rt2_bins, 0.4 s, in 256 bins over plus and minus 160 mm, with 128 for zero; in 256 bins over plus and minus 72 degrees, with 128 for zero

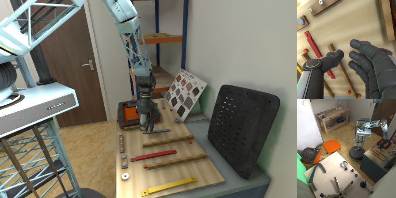R 326 489 82, 10 -22 -97, -42 88 -24, 11, tips 0 -18 176, 30 16 178, 0 16 178, -30 17 178. Base. Camera 798 -8 588, -60 68 -43, 77 64 -5

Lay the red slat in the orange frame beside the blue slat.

0 176 86 127 124 125 157 236 128 128 128 128 128 128 128 128 128 128 128 128 128 128 128
